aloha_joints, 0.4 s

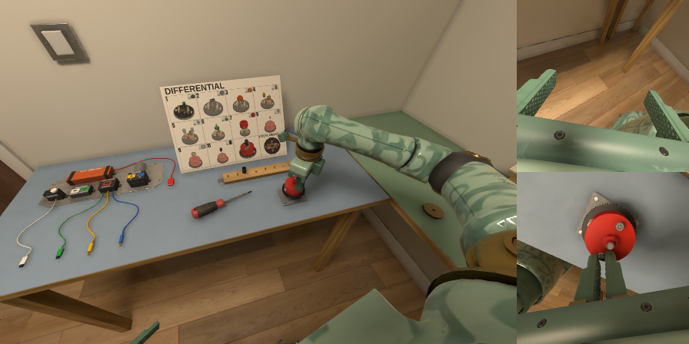R joints 55 59 -48 112 113 -122 -125, 449 -321 881, 1 1 -100, 50 -86 -1, 8. L joints -16 44 -31 113 81 -19 126, 290 134 698, 45 -73 -52, -82 -57 9, 110. Torso joints 285. Base. Camera 160 -37 1323, 63 -32 -71, -45 -89 0
[-0.284, 0.774, -0.546, 1.976, 1.420, -0.333, 2.207, 1.00, 0.954, 1.034, -0.834, 1.958, 1.974, -2.130, -2.182, 0.07, 0.285, 0.000, 0.000, 0.000]

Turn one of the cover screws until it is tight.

[-0.284, 0.775, -0.546, 1.977, 1.419, -0.333, 2.209, 1.00, 1.039, 1.051, -0.945, 1.964, 1.968, -2.070, -1.245, 0.06, 0.285, 0.000, 0.000, 0.000]
